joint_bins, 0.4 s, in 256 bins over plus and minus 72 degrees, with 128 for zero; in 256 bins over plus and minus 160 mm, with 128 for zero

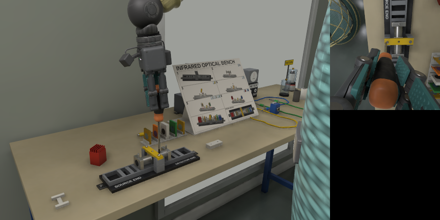R joints 148 46 22 129 113 62 9, 541 -302 231, -8 -8 -99, 69 -72 0, 28. Torso joints 778. Camera 213 299 433, 43 -85 -32, -89 -45 0

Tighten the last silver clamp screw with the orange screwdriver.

127 126 128 128 127 128 129 44 128
